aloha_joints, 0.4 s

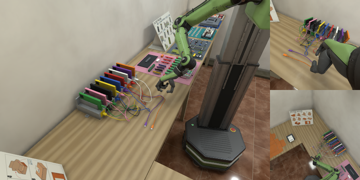R joints -32 48 108 -74 134, 292 -490 121, 34 -3 -94, -17 -98 -3, 12, tips 17 28 106, 17 66 108, 6 43 74, -10 40 66. Torso joints 884. Base. Camera 1102 -498 789, -76 -16 -63, -19 98 -2
[-0.564, 0.836, 1.881, -1.295, 2.337, 0.12, 0.017, 0.028, 0.106, 0.017, 0.066, 0.108, 0.006, 0.043, 0.074, -0.010, 0.040, 0.066, 0.884, 0.000, 0.000, 0.000]

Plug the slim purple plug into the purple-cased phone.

[-0.571, 0.840, 1.882, -1.290, 2.344, 0.13, 0.017, 0.028, 0.106, 0.017, 0.066, 0.108, 0.006, 0.043, 0.073, -0.010, 0.040, 0.066, 0.884, 0.000, 0.000, 0.134]
